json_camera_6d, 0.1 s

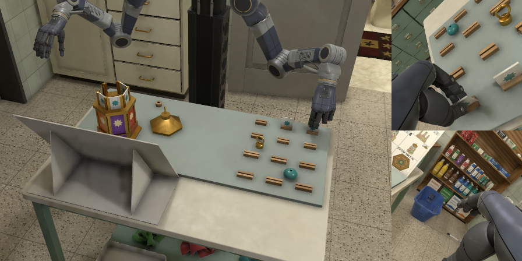R -535 -287 1642, -11 96 25, -23 21 -95, 96, tips 15 -12 123, 21 106 124, 4 106 125, -13 107 122, -28 104 102. L 407 -24 1497, -1 78 62, 29 -60 75, 1, tips 15 -37 124, 24 -53 126, 7 -54 126, -10 -40 66, -22 -39 60. Base. Camera 1813, 1 -78 -63
{"right": {"position": [-0.535, -0.287, 1.642], "rotation": [0.966, 0.165, -0.199, -0.232, 0.214, -0.949], "gripper": 0.096, "thumb": [0.015, -0.012, 0.123], "index": [0.021, 0.106, 0.124], "middle": [0.004, 0.106, 0.125], "ring": [-0.013, 0.107, 0.122], "little": [-0.028, 0.104, 0.102]}, "left": {"position": [0.407, -0.024, 1.497], "rotation": [-0.957, -0.185, 0.224, 0.291, -0.595, 0.749], "gripper": 0.001, "thumb": [0.015, -0.037, 0.124], "index": [0.024, -0.053, 0.126], "middle": [0.007, -0.054, 0.126], "ring": [-0.010, -0.040, 0.066], "little": [-0.022, -0.039, 0.060]}, "base": [0.000, 0.000, 0.000]}

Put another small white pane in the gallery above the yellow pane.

{"right": {"position": [-0.535, -0.287, 1.642], "rotation": [0.966, 0.164, -0.200, -0.233, 0.214, -0.949], "gripper": 0.096, "thumb": [0.015, -0.012, 0.123], "index": [0.021, 0.106, 0.124], "middle": [0.004, 0.106, 0.125], "ring": [-0.013, 0.107, 0.122], "little": [-0.028, 0.104, 0.102]}, "left": {"position": [0.405, -0.036, 1.488], "rotation": [-0.957, -0.185, 0.224, 0.290, -0.595, 0.750], "gripper": 0.000, "thumb": [0.022, -0.079, 0.098], "index": [0.019, -0.033, 0.114], "middle": [0.004, -0.032, 0.112], "ring": [-0.010, -0.040, 0.063], "little": [-0.021, -0.039, 0.057]}, "base": [0.000, 0.000, 0.000]}
